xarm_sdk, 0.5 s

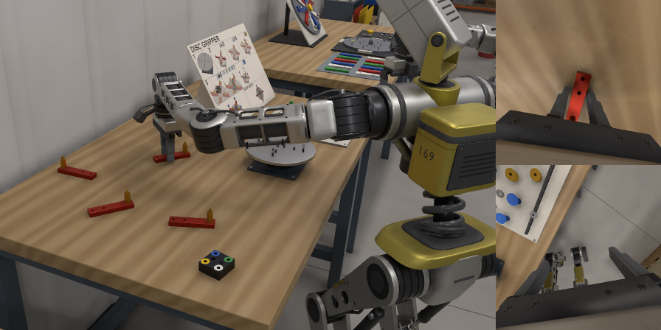R 378 -189 162, 0 0 -100, 0 -100 0, 110. L 480 504 16, -1 0 -100, 100 9 -1, 33. Base. Camera -810 827 662, 81 -36 -45, -38 -92 5
right.set_servo_cartesian([378.3, -188.9, 162.2, -180.0, 0.0, 0.0])
right.set_gripper_position(850)
left.set_servo_cartesian([480.1, 504.2, 15.7, -179.6, 0.1, 95.0])
left.set_gripper_position(256)
base.move(0.0, 0.0, 0.0)

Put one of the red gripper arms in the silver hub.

right.set_servo_cartesian([378.6, -188.9, 162.2, -180.0, 0.0, 0.0])
left.set_servo_cartesian([480.0, 504.0, 14.3, -179.7, 0.1, 95.0])
left.set_gripper_position(0)
